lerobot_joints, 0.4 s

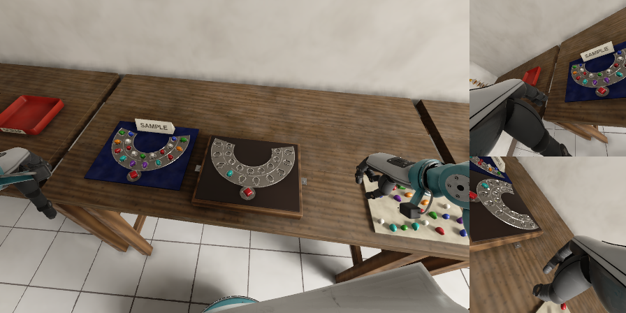R joints -24 29 30 137 42 -77 0, 320 -379 114, 2 1 -100, 100 6 2, 13, tips 15 27 125, 15 67 126, 7 43 74. L joints 53 70 -57 138 38 -90 81, 412 302 200, 2 1 -100, -94 -34 -2, 96, tips 15 12 123, 21 -106 124, 4 -106 125. Torso joints 366. Base. Head -12 53. Camera 121 -16 594, 59 -13 -80, -21 -98 0
{"right_j1.pos": -23.6, "right_j2.pos": 29.1, "right_j3.pos": 29.6, "right_j4.pos": 136.9, "right_j5.pos": 42.1, "right_j6.pos": -76.7, "right_j7.pos": 0.4, "right_grip.pos": 14, "right_thumb_x.pos": 15.0, "right_thumb_y.pos": 26.9, "right_thumb_z.pos": 125.0, "right_index_x.pos": 15.0, "right_index_y.pos": 67.2, "right_index_z.pos": 125.7, "right_middle_x.pos": 6.7, "right_middle_y.pos": 43.3, "right_middle_z.pos": 74.0, "left_j1.pos": 53.4, "left_j2.pos": 69.7, "left_j3.pos": -57.0, "left_j4.pos": 137.6, "left_j5.pos": 38.4, "left_j6.pos": -90.1, "left_j7.pos": 81.2, "left_grip.pos": 100, "left_thumb_x.pos": 15.2, "left_thumb_y.pos": 12.0, "left_thumb_z.pos": 123.1, "left_index_x.pos": 21.2, "left_index_y.pos": -105.7, "left_index_z.pos": 124.2, "left_middle_x.pos": 4.1, "left_middle_y.pos": -106.2, "left_middle_z.pos": 125.3, "t1.pos": 366.1, "forward.pos": 0.0, "left.pos": 0.0, "turn_left.pos": 0.0, "pan.pos": -12.1, "tilt.pos": 53.0}

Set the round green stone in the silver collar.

{"right_j1.pos": -34.5, "right_j2.pos": 21.4, "right_j3.pos": 44.3, "right_j4.pos": 133.2, "right_j5.pos": 44.2, "right_j6.pos": -69.9, "right_j7.pos": -2.6, "right_grip.pos": 14, "right_thumb_x.pos": 14.9, "right_thumb_y.pos": 27.0, "right_thumb_z.pos": 124.9, "right_index_x.pos": 14.8, "right_index_y.pos": 67.3, "right_index_z.pos": 125.7, "right_middle_x.pos": 6.6, "right_middle_y.pos": 43.3, "right_middle_z.pos": 74.2, "left_j1.pos": 53.4, "left_j2.pos": 69.6, "left_j3.pos": -57.0, "left_j4.pos": 137.6, "left_j5.pos": 38.4, "left_j6.pos": -90.2, "left_j7.pos": 81.2, "left_grip.pos": 100, "left_thumb_x.pos": 15.2, "left_thumb_y.pos": 12.0, "left_thumb_z.pos": 123.1, "left_index_x.pos": 21.2, "left_index_y.pos": -105.7, "left_index_z.pos": 124.2, "left_middle_x.pos": 4.1, "left_middle_y.pos": -106.2, "left_middle_z.pos": 125.3, "t1.pos": 366.1, "forward.pos": 0.0, "left.pos": 0.0, "turn_left.pos": 0.0, "pan.pos": -12.1, "tilt.pos": 53.0}
